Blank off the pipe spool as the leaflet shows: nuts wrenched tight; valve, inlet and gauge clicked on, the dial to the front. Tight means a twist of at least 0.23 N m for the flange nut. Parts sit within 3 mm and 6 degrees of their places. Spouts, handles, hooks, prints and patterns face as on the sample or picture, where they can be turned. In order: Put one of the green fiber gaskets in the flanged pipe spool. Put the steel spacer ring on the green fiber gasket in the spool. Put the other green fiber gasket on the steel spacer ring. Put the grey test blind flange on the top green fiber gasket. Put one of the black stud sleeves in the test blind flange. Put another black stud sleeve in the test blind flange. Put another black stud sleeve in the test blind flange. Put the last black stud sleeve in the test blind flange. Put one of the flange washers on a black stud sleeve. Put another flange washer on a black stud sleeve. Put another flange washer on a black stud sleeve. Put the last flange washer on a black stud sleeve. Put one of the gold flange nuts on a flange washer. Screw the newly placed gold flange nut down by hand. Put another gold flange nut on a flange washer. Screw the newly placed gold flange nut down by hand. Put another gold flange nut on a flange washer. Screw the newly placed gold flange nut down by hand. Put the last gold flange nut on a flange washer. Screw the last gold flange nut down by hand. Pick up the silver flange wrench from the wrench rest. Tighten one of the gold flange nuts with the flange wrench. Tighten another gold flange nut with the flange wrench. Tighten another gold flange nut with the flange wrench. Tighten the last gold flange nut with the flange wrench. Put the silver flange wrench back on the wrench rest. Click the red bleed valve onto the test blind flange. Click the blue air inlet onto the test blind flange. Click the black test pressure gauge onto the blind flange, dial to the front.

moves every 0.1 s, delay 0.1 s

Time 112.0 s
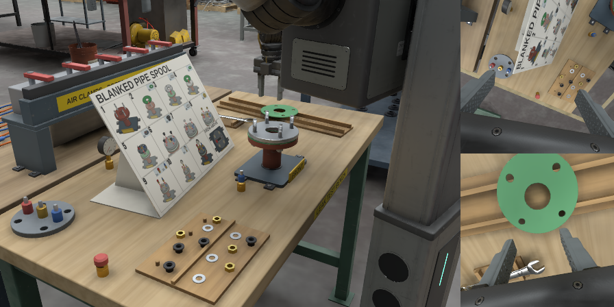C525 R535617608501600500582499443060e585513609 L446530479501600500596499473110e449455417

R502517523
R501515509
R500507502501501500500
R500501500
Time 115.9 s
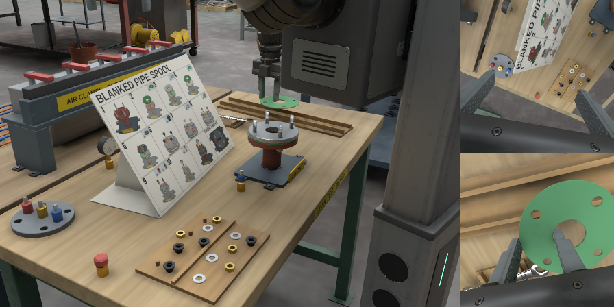C525 R534617604500600501582501443044e584514608 L446530479501600500596499473110e449455417

R490480445
R490479446499498500500
R491479445e474486488
R491479444500498499500e469485485
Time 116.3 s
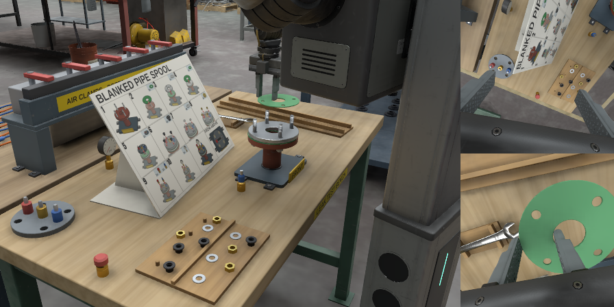C525 R530609581499600500583501445044e578509606 L446530479501600500596499473110e449454417

R491480445500498499500e467486483
R490479446499498500500e466486479
R491480445499498500500
R491480446
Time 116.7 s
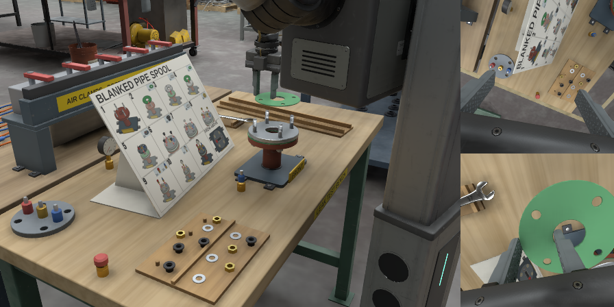C525 R527600559500600501585500447044e565503598 L446530479501600500596499473110e449455417

R491479445500498499500
R491479445500498499500
R490480446499498500500
R491484449499498500500
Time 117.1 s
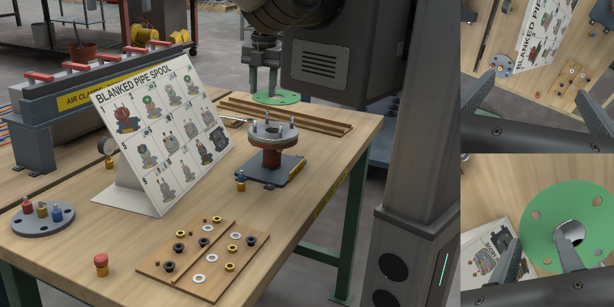C525 R523591536500600501586500449044e550497586 L446530479501600500596499473110e449455417

R493491455
R496506471e479503475
R498519486
R499525496
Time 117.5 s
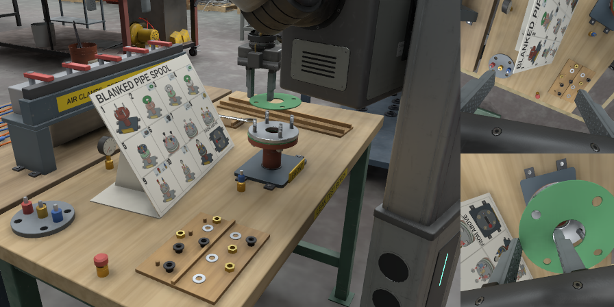C525 R521590520500600501587500450044e539495572 L446530479501600500596499473110e449455417

R500523500
R500514501
hold
hold
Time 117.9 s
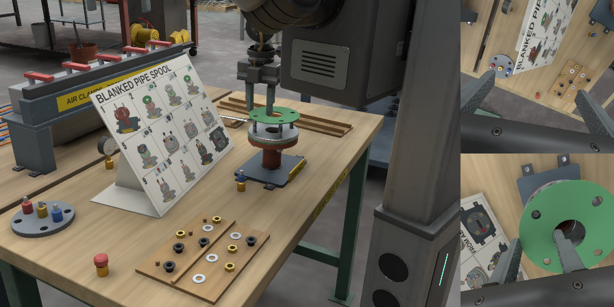C525 R521598520500600500587500450044e537502571 L446530479501600500596499473110e449455417

hold
hold
R500503501500499500500
R499506501
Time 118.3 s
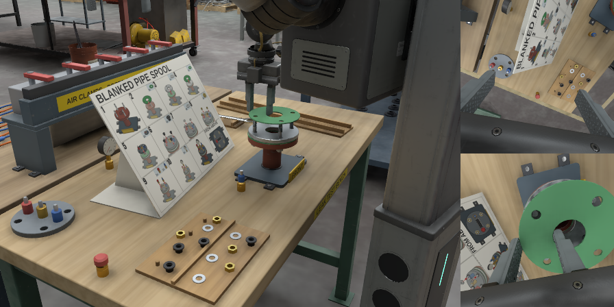C525 R521598520500600500587500450044e537502571 L446530479501600500596499473110e449455417

R499509500
R500511500
R501512500
R500511500
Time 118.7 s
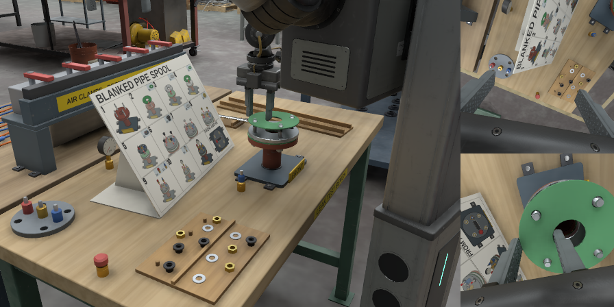C525 R520602520500600500587500451044e536505571 L446530479501600500596499473110e449455417

R500507500
hold
hold
hold
R500504500
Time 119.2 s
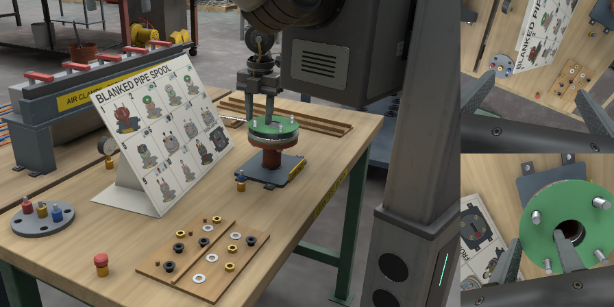C525 R520605520500600500587500451044e536508571 L446530479501600500596499473110e449455417

R500508500
R500509500
R500506500
hold
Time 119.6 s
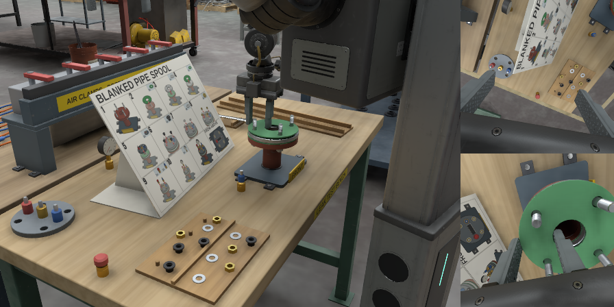C525 R520608520500600500587500451044e536510571 L446530479501600500596499473110e449455417

hold
R500501500500500500513 L496509495500496501460
R500499500 L491519489501491501460
R500489500 L485532482501484500460
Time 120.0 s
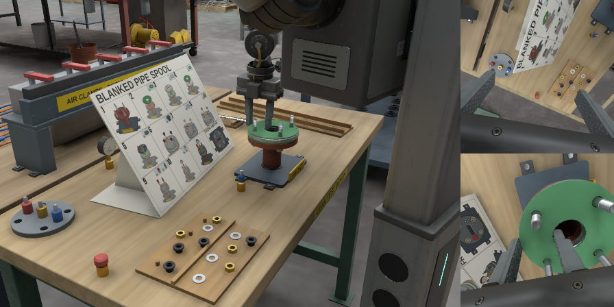C525 R520608520500600500587500451044e535511571 L445532478500600500597500476110e449455416

R500476501 L480542476500479500460
R503466505500497500500e509469507 L477547472500477500460
R509463513500494500500e516465513 L477548472500477500468
R518468527500489500500e527469524 L479547473500477500500
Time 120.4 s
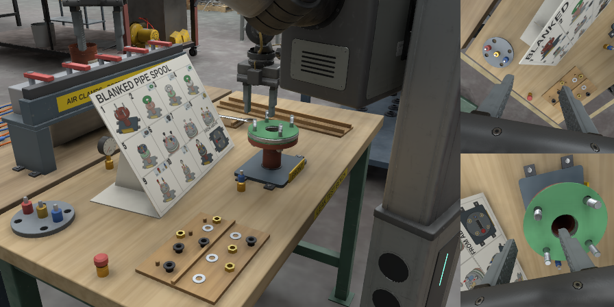C525 R521598521500600500589500453057e537504572 L437550468500600500600500506056e442467408

R525474539500485499500 L479547474500476501500
R529478546500483499500 L479547474500476501500e492531479
R529479546500482500500 L478547474500477500500e493533480
R529479546500482500500 L476548476500477500500e492539482
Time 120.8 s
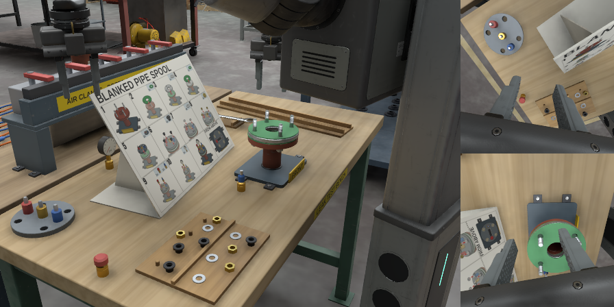C525 R531587538500600500596500473057e551493585 L428570456500600500592500539045e437482399

R529478545500482499500 L475549478500476500500e492543487
R528478545500482499500 L473549485500475501500e493537493
R529478546501482500500 L470550492500475501500e492535503
R530479547501482500500e562481515 L468549501500476501500e491534513
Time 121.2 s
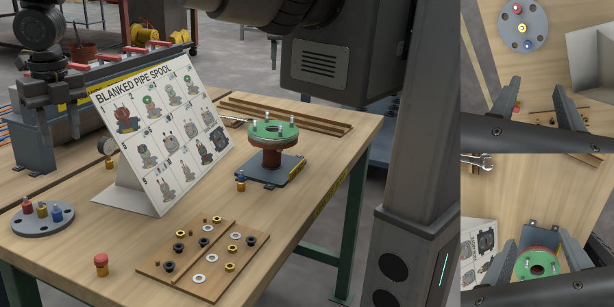C525 R542578556500600500600500499057e574486599 L418590448501600500573499568045e434498394

R529479546500482500500e561479508 L467548507500476501500e490532520
R528478546500482499500e560484505 L467546511500477501500e490529526
R528477546500482499500e558490503 L469545511501479500500e491525529
R528478545501482499500e553488498 L479537510501485500500
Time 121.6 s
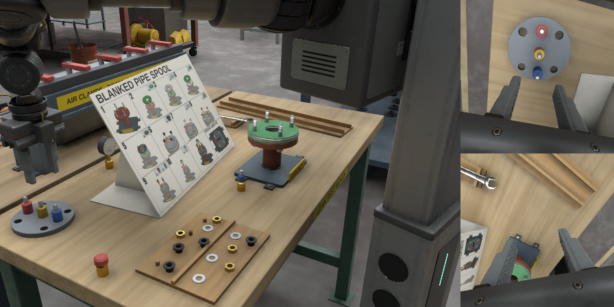C525 R554569576500600500597500524057e600479604 L404610450500600499546500589045e430511401

R528479543501483500500e547488494 L489528507501492501500
R523483534500486500500 L496515504
R516488524500490500500
R508494513501494499500
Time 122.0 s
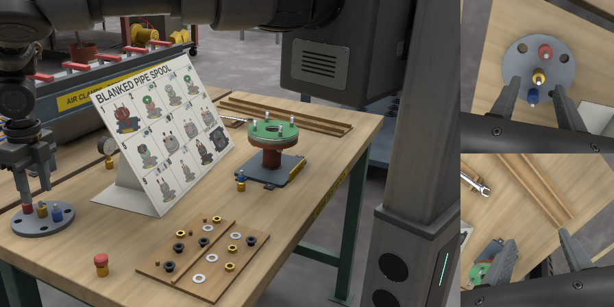C525 R564561592500600499589501545057e620475603 L400620451500600500536500593045e428517408

hold
hold
hold
hold
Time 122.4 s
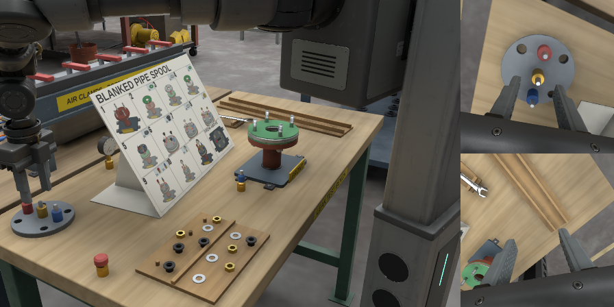C525 R564560594501600500588499548057e623475603 L400620452500600500537500593045e428517408

hold
hold
L501500501
hold
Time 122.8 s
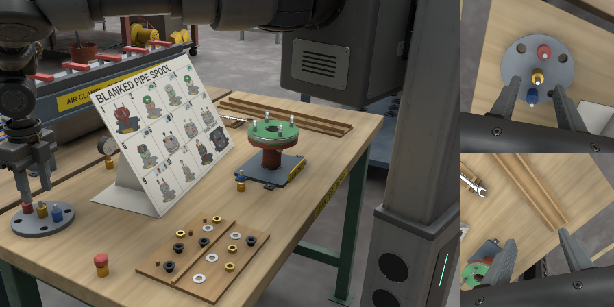C525 R565560594501600500588499548057e623475603 L400620452500600500537500593045e428517408

hold
hold
L501507500
L501514500
L501519499
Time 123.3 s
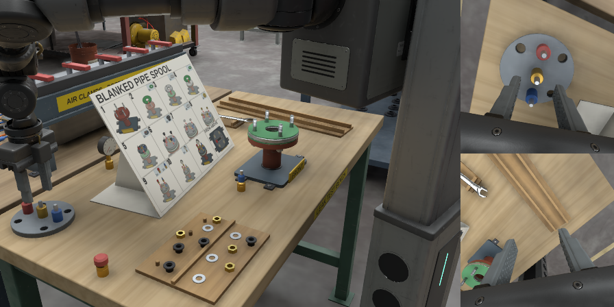C525 R565560594501600500588499548057e623475603 L400621452500600501537500593045e428518408

L500519500
L500519500
L501517500
L501511500
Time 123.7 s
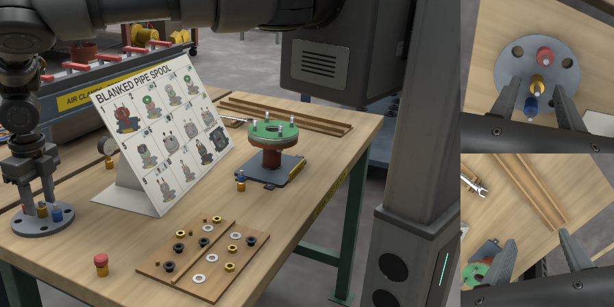C525 R564560594501600500588499548057e623475603 L400629452500600500537500593045e427522411

hold
hold
L500499499500500500460
L500499499500500500460
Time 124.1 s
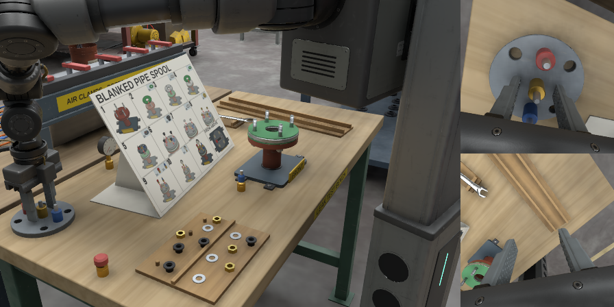C525 R565560594501600500588499548057e623475603 L400632452500600500537500593045e427524412

L500500500500500500460
L500500500500500500460
L500500500500500500472
hold
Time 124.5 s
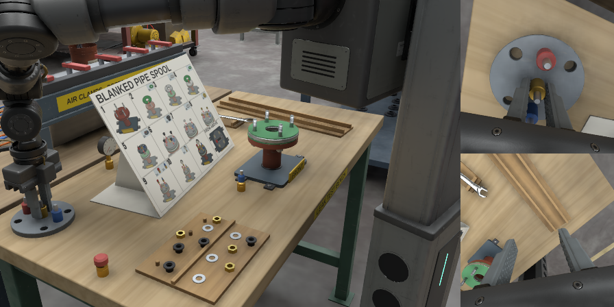C525 R565560594501600500588499548057e623475603 L400632452500600500537500593021e427523412

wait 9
L499492500
L499482500
L499465501
L501454501
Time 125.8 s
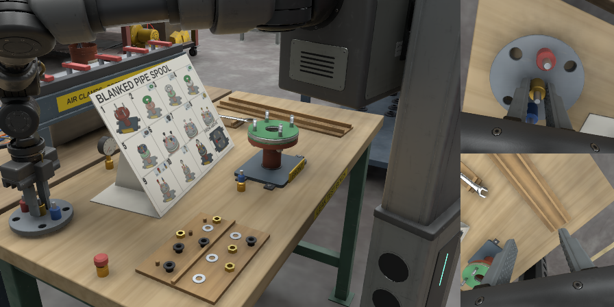C525 R564560594501600500588499548057e623475603 L400629451500600500537500593021e427522411

L502452501
L502463501
L501479501
hold
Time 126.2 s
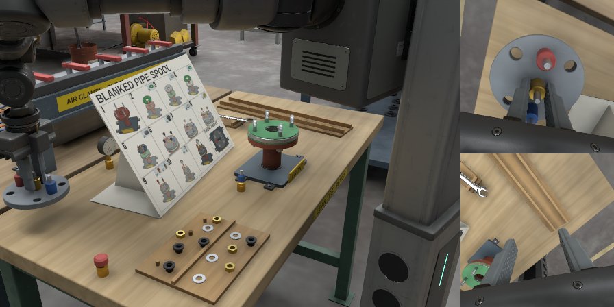C525 R565560594501600500588499548057e623475603 L400614451500600500537500593021e428515406

hold
hold
hold
hold
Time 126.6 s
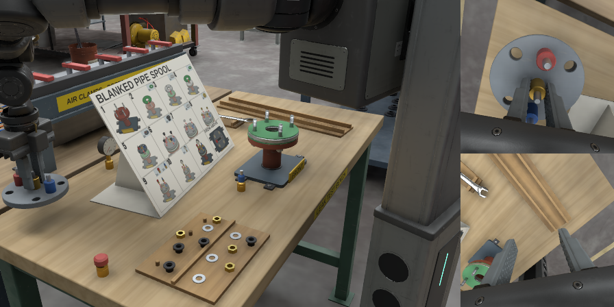C525 R564560594501600500588499548057e623475603 L400614451500600500537500593021e428515406

hold
L502494501
L502493501
hold
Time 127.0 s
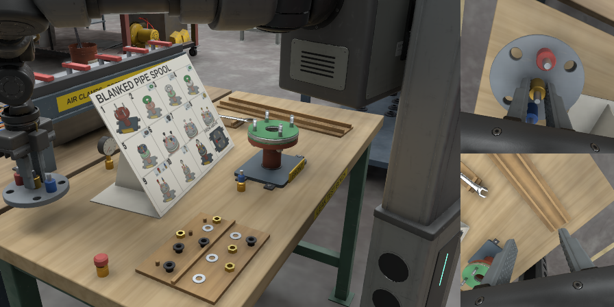C525 R564560594501600500588499548057e623475603 L400614452500600500537500593021e428515406

L502494500
hold
hold
B498500500
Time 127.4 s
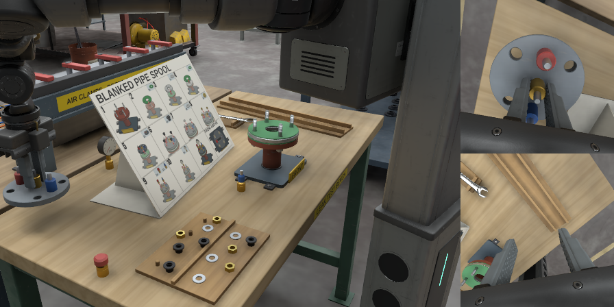C525 R564560594501600500588499548057e623475603 L400613452500600500537500593021e428515405

B491500503
B480500506
R504498498500500501500 B468500510
B458499513
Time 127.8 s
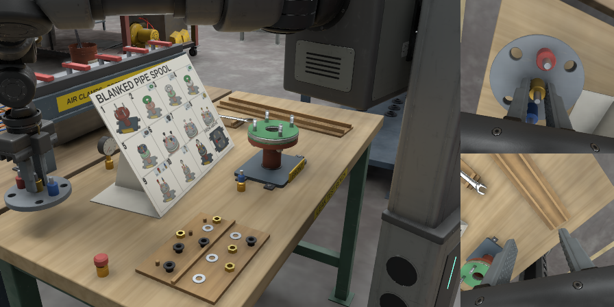C525 R566561591501600500587499549057e624475601 L404614447500600500536500593021e431515402

B449499516
B441499517
B436499517
B434499519
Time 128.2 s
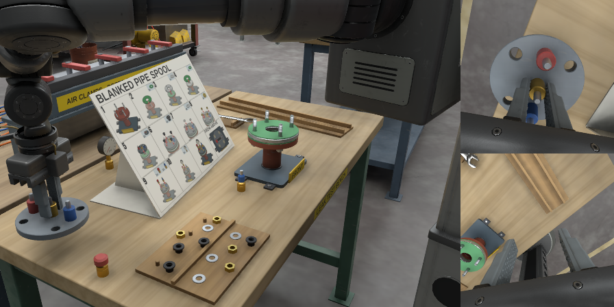C525 R576560573500600500585500553057e633475588 L421614422500600500531500595021e449515380

B434499520
B435499519
L501495501 B439499518
B447499515
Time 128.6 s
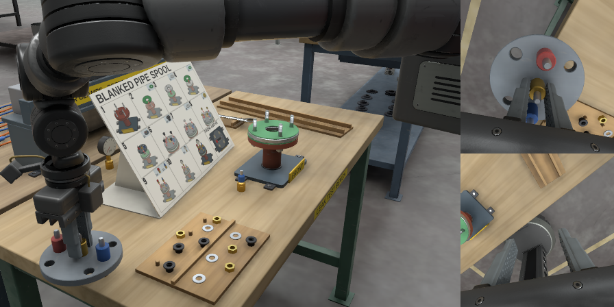C525 R590560553500600500582500558057e646475571 L444613393500600500526500597021e474515353

B456499513
B466499510
B477500506
B488500502
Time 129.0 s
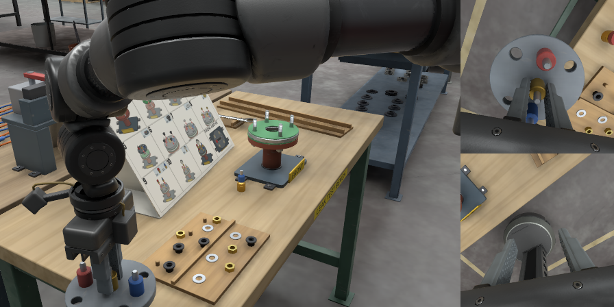C525 R600559540500600500579500561057e655475560 L459613375500600501522499598021e493515335

B497500494
B501500480
L500495503 B501500461
R504501502 L502494504 B500500446
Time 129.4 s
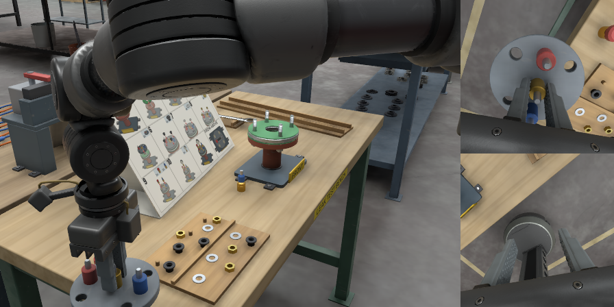C525 R605560541500600500582500558057e660475558 L459614381500600501526499597021e493515336

B499500437
L504492502 B500500436
B500500441
L500496499500501500500 B500500453
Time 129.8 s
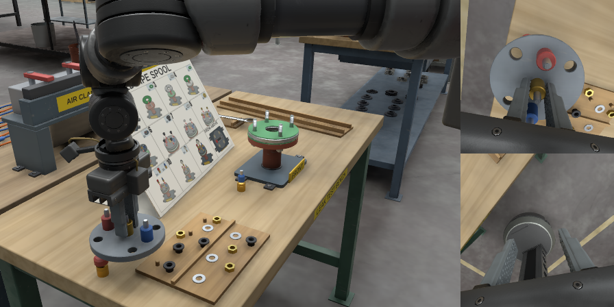C525 R630560545500600500591500542057e686475551 L457613414500600500543500590021e483515362

B500500470
L500496496500500500500 B500500488
R500499498
hold
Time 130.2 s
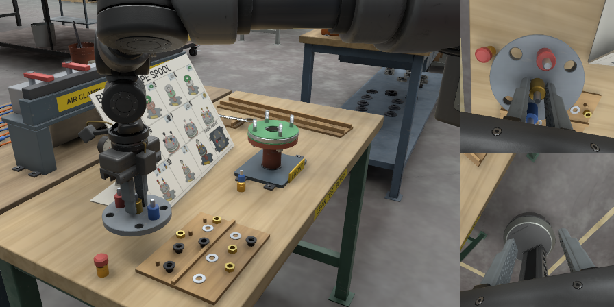C525 R640560545500600500594500535057e700475546 L458614428500600500550500587021e479515378

L501494499
hold
hold
hold
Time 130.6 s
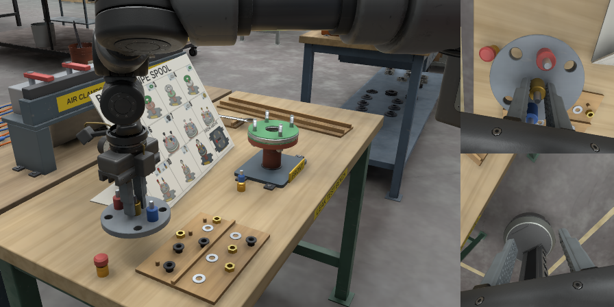C525 R639560545500600500594500535057e699475546 L457614427500600500550500587021e479515377

hold
L502493499
L505485501500498500500
L512476503500496500500
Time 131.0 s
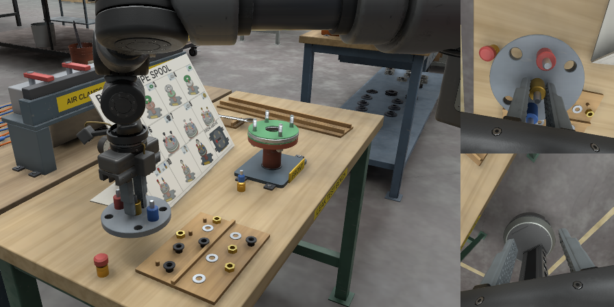C525 R639560545500600500594500535057e699475546 L458613426500600500550500587021e479514377

L529475510500489500500
L544480515500483500500
L551483523500479500500
L550484529500478500500
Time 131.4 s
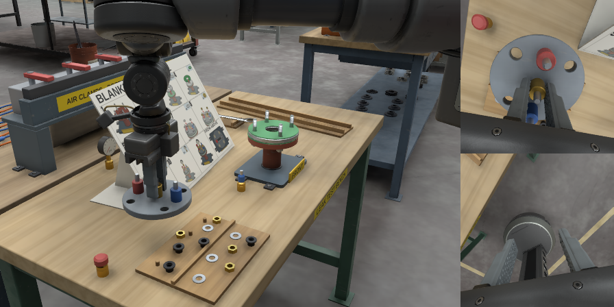C525 R639560545500600500594500535057e699475546 L470606431500600500533500594021e479512376

L547485537500477500500e500491536
L543485541500477500500e502489544
L538484545500477500500e505488550
L536484548500478499500e509486555
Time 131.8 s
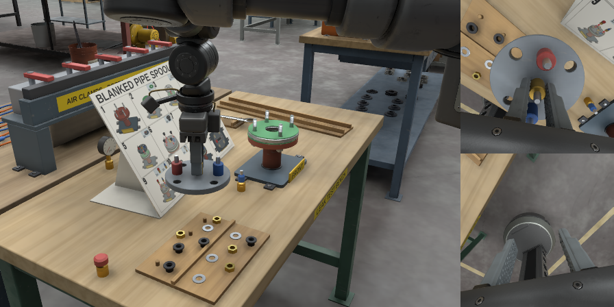C525 R639560545500600500594500535057e699476546 L488601447500600500500500600021e479510389

L534484550500478500500e512486556
L532485549500478500500e516489555
L533485548500478500500e520485554
L532484548501478500500e522486550
